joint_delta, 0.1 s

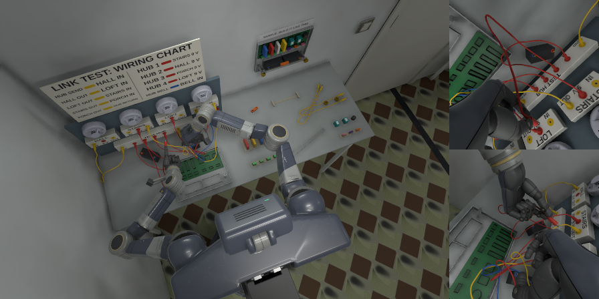R joints 3 84 -78 53 94 -74 -37, 554 67 232, -3 -17 -99, 10 98 -17, 13, tips 17 27 106, 18 67 108, 6 43 74, -10 40 66, -22 39 60. L joints 61 64 -100 113 16 -62 -123, 567 207 240, 99 -11 0, -2 -10 99, 0, tips 15 -38 125, 16 -55 126, 6 -45 64, -10 -43 56, -22 -42 51. Torso joints 690. Base. Camera 17 76 1474, 34 -10 -93, -34 -94 -3

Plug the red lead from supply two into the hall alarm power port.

R454499481491497529525501t500500500i500500500m500500500r500500499l500500499 L555537471490489514464501t501491497i502510497m500500500r500500500l500500500 B500500500
